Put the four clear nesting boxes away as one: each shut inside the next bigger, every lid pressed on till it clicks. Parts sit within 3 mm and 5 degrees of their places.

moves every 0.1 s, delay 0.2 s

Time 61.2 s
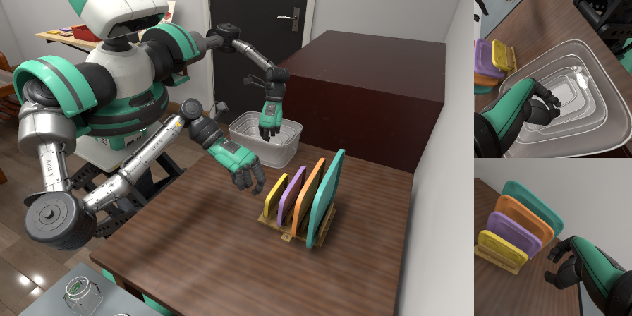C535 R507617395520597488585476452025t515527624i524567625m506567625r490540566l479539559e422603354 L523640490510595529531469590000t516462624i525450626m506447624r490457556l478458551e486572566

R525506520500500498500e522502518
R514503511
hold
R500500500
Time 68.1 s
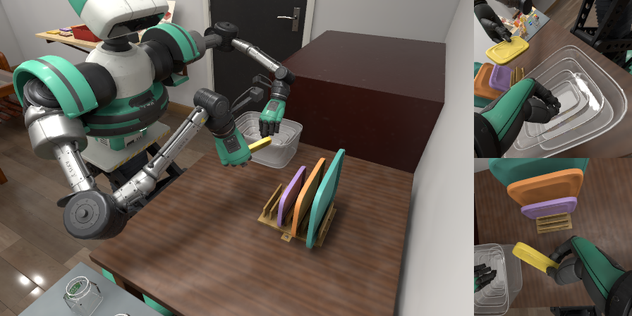C535 R498614428508556582537575445000t515538623i522551624m506551624r490542556l478542551e423611360 L523639489500600502548498588000t515458624i524450625m506450625r490460564l479460557e484571568

R500500501501500501500 L500499500i500502499r500499498
hold
Rm499495498
hold
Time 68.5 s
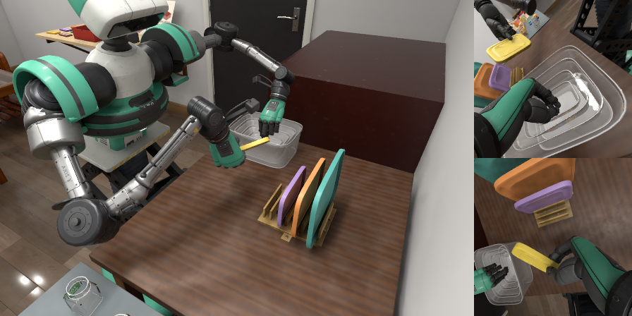C535 R497614430511549587531581450000t515538624i523551625m506552624r490543556l478542551e421613360 L523639489500600502548498588000t515459624i524450625m506450625r490459561l479460555e484571568

Re499493493
Re497480483
R500499500e496471477
Re497467477
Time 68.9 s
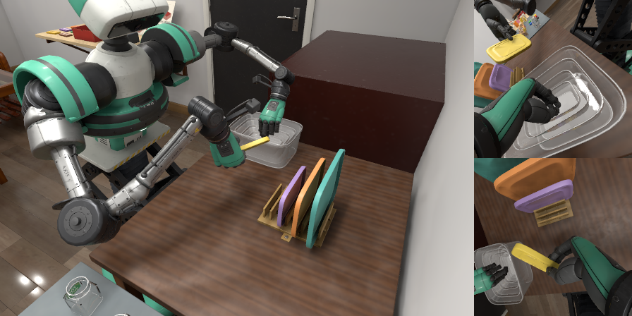C535 R497614430511549586531581450000t515538624i523551625m506552624r490543556l478542551e421609357 L523639489500600502548498588000t515458624i524450625m506450625r490459560l479460555e484571568

Re497466480
R500499500e497465483
Re497465485
R500499500501500500500e497466487
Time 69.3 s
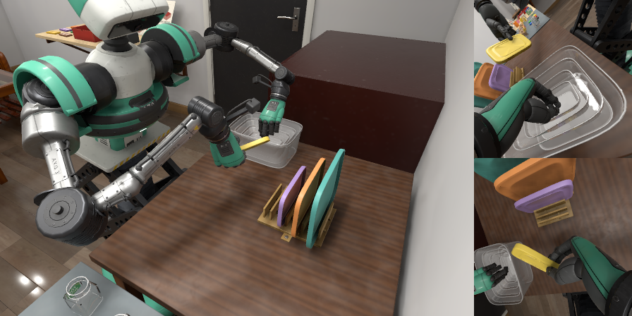C535 R497614430511549586531581450000t515538624i523551625m506552624r490543556l478542551e420595349 L523639489501600502548498588000t515458624i524450625m506450625r490459560l479460555e484571568

Re498468490
hold
hold
Re499497499
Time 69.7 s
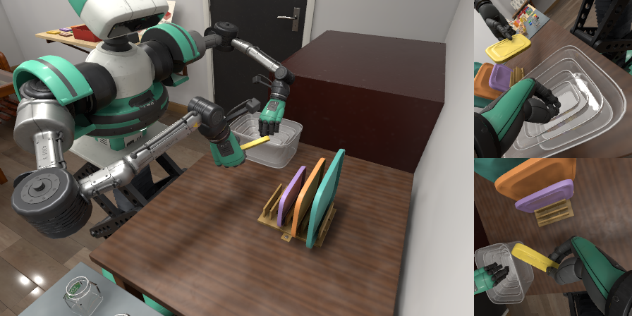C535 R497614430511549587531581451000t515538624i523551625m506552624r490543556l478542551e419583345 L523639489500600502548498588000t515458624i524450625m506450625r490459560l479460555e484571568

hold
hold
R495502505510507503500 L499497499
R490503511520514506500 L499491498
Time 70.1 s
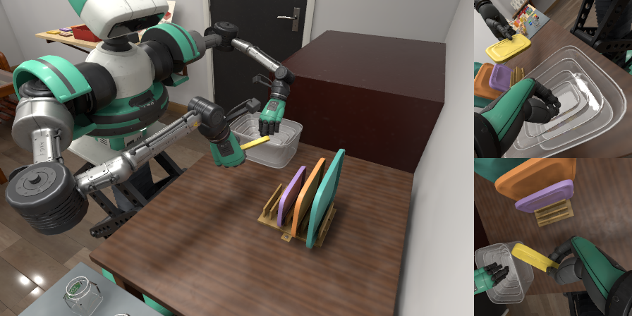C535 R497614430511549587531581451000t515538624i523551625m506552624r490543556l478542551e419582345 L523639489501600502548498588000t515458624i524450625m506450625r490459560l479460555e484571568

R487504513525518507500 L498481498
R488504513526518507500 L498474499
R488504514526517507500 L499481500
R488504515525516507500
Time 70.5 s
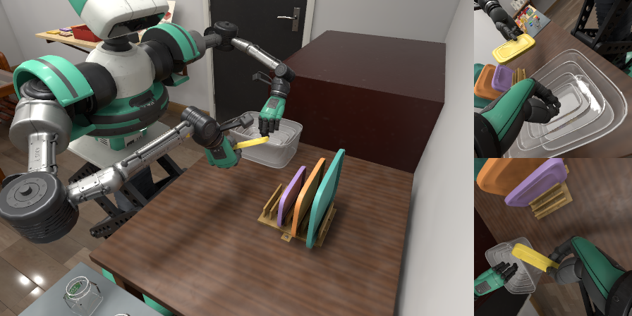C535 R494615435527524593516594471000t515538624i523551625m506552624r490543556l478542551e410589343 L522634489501600502548498588000t515458624i524450625m506450625r490459560l479460555e483570569

R490504513521514506500
R492503510517512505500
R495501506510507503500
hold
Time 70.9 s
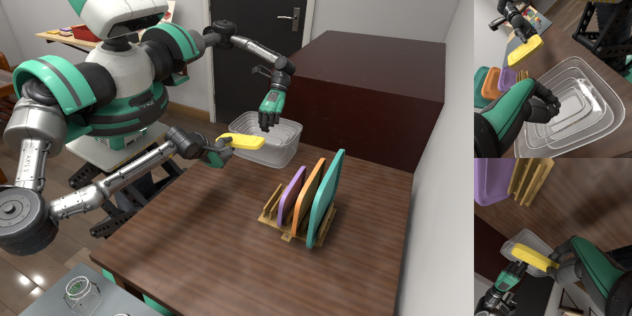C535 R490615440546497588503600502000t515538624i523551625m506552624r490543556l478542551e401596343 L522631489501600502548498588000t515458624i524450625m506450625r490459560l479460555e482570569

hold
hold
L499485497t500501500i500498501m500497501
L498468492t500519502i503482503m501479503r500500502l500500502
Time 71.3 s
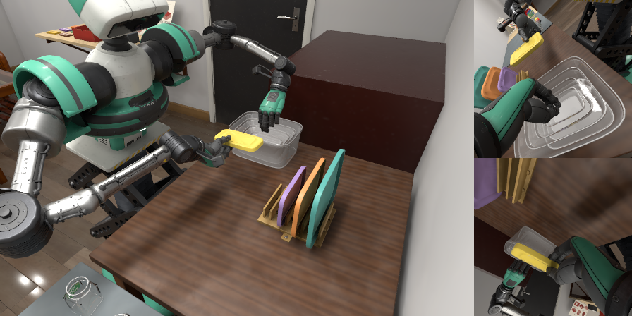C535 R489615441550493586501600508000t515538624i523551625m506552624r490543556l478542551e400596343 L522631489500600502548498588000t515458624i524450625m506450625r490459560l479460555e483570569

L495457485t500539502i501461502m501460502r500502503l500501504
Rm500496498 L492456477499501500500t500542499i499459499m500459499r500502503l500501504
L488466465i498473497r500500502l500500502
L485478454i498487498m499488498r500500502
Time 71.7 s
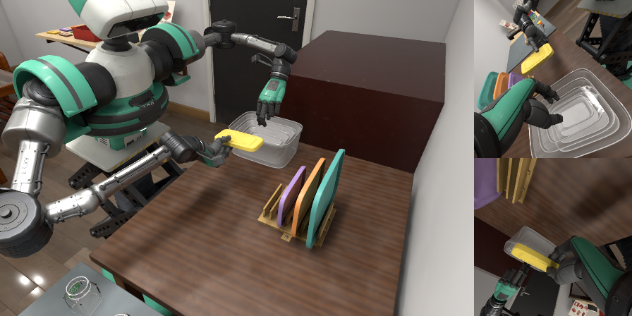C535 R489615441550493586501600508000t515538624i523551625m506552624r490543556l478542551e400596343 L520613481501600501548499587073t515497626i525409627m507408627r491461564l478461559e485570567

L483487449t500504499i499495499
L482490447499501500500r500500502
L482491447e531509462
L482492448e528506462
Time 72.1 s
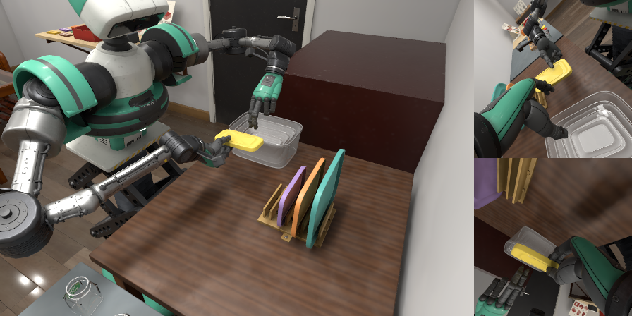C535 R489615441550493586501600508000t515538624i523551625m506552624r490543556l478542551e400596343 L513607458500600501549499587088t515505624i523402626m506401626r491461566l478461559e497575556

L484493454499500500500
L487495464
L493497480
hold
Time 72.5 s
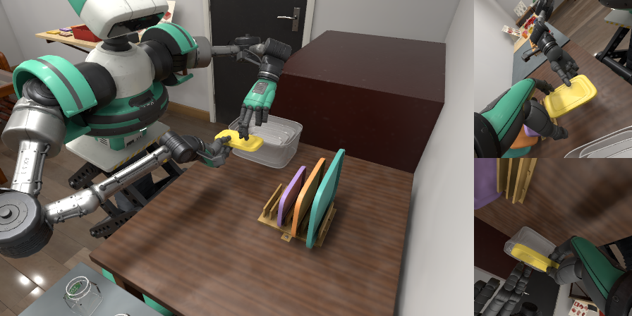C535 R489615441550493586501600508000t515538624i523551625m506552624r490543556l478542551e400596343 L507605442500600501550499587088t515505624i523402626m506401626r491460566l478461559e508577540

L500499500
hold
L500501500499501500500
L499508499497501500500
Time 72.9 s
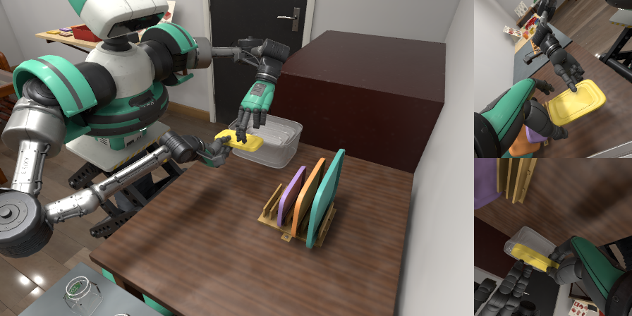C535 R489615441550493586501600508000t515538624i523551625m506552624r490543556l478542551e400596343 L506604440500600500549500587088t515505624i523402626m506401626r491460566l478461559e508578539

L498515498494502499500
L499517499
L499514499
L499508499
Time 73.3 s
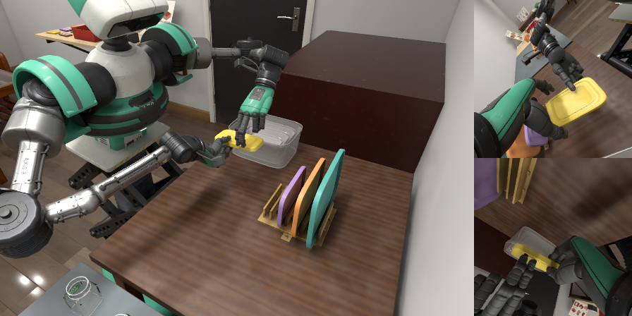C535 R489615441550493586501600508000t515538624i523551625m506552624r490543556l478542551e400596343 L506609439501600495551504586088t515505624i523402626m506401626r491460566l478461559e507580541

Rt503519492m500496499
hold
hold
hold
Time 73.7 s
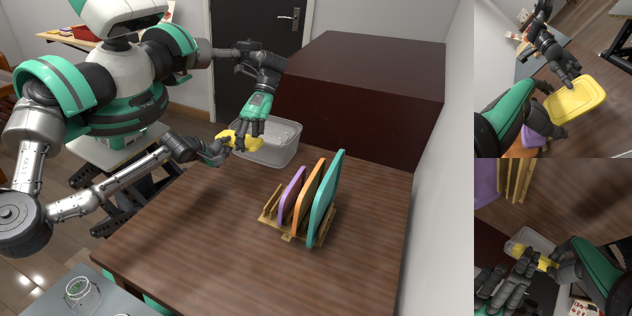C535 R489615441550493586501600508000t515538624i523551625m506552625r490543556l478542551e400596343 L506612439501600494551504586088t515505624i523402626m506401626r491460566l478461559e507581541

Lt500496501i500502500m500502500
Lt500490501i500508500m500508500
Lt500487500i500511500m500511500
Li500511500m500511500
Lt500499500i500499500m500502500
